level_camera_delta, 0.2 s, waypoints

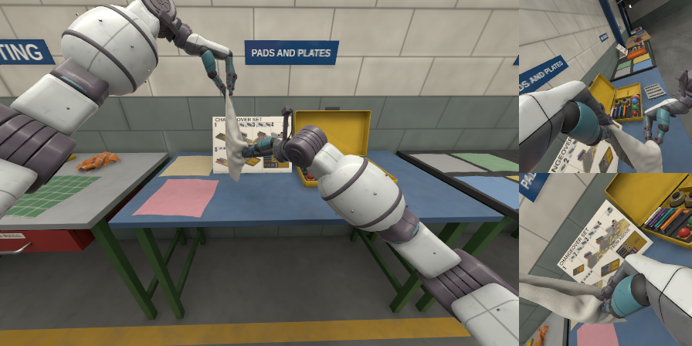R -42 235 596, -91 27 32, 40 34 85, 0, tips 18 51 153, 30 64 155, 6 60 153. L -109 39 650, 24 97 4, -86 23 -46, 0, tips 20 -52 153, 34 -61 155, 7 -61 155. Base. Camera 1301, 0 48 88, 100 0 0

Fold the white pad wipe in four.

R524486493499496487501t506529488i499478490m501494497 L492510501499494502500t505472488i494518492m500509495 B500500500
